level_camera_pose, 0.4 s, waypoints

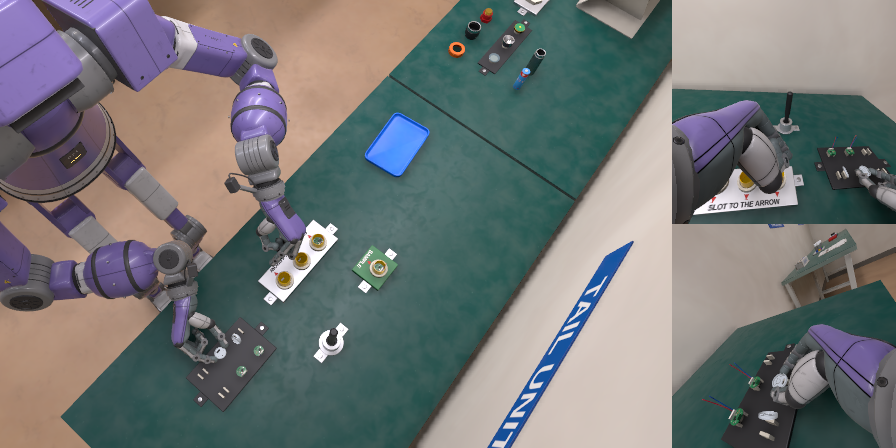R -203 1100 145, 74 48 -47, -55 5 -83, 11, tips 16 28 124, 15 64 125, 6 43 68, -10 41 60. L -83 991 316, -29 78 -55, -88 0 48, 0, tips 21 -44 81, 17 -48 124, 6 -43 75, -10 -40 66. Base. Camera 1128, 4 93 37, 100 -5 0
R449775286574548453445505417011t500500500i500500500m500500500r500500500 L479748329471578445412500548000t500500500i500500500m500500500r500500500 B500500500

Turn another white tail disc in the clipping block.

R449776286574548453444505417000t501504499i500496499m501500501 Lm500501500
